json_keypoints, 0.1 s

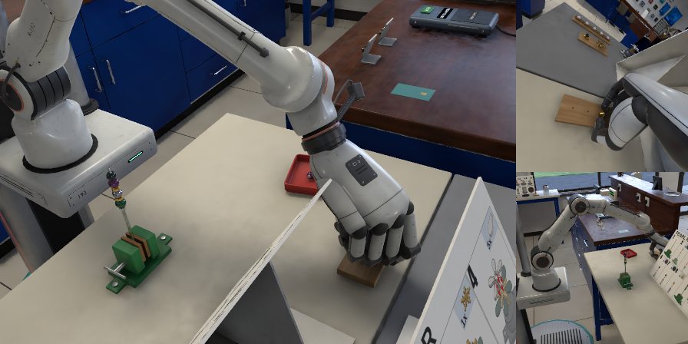R 810 47 11, 0 0 -100, 97 -25 0, 10, tips 25 44 155, 25 89 157, 9 62 105, -14 57 94, -31 55 85. Camera 992 -451 579, -49 62 -61, 82 57 -8
{"arm": {"points": [810.7, 46.6, 130.9, 795.5, 50.6, 11.0, 824.8, 42.9, 10.9], "thumb": [24.6, 43.9, 154.8], "index": [25.3, 89.3, 156.9], "middle": [9.1, 61.6, 105.2], "ring": [-13.7, 57.0, 93.5], "little": [-30.5, 55.2, 84.6]}}

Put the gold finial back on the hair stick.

{"arm": {"points": [810.7, 46.1, 130.3, 798.5, 49.3, 10.4, 821.8, 43.2, 10.3], "thumb": [24.6, 48.9, 154.8], "index": [25.3, 84.3, 156.9], "middle": [9.1, 61.7, 105.4], "ring": [-13.8, 57.1, 93.7], "little": [-30.3, 55.2, 84.6]}}
